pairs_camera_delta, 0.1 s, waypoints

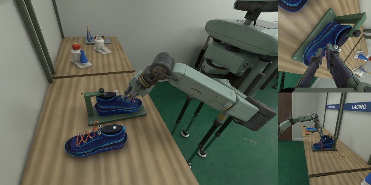R -53 17 619, -52 42 74, -69 -72 -8, 9. Base. Camera 577, 10 -77 -64

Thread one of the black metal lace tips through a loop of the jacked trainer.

position x=-9 y=+7 z=+9 rotation rx=+3.5 ry=-2.4 rz=-0.8 grip=+1 | base forward=+0 left=+0 turn_left=+0.0
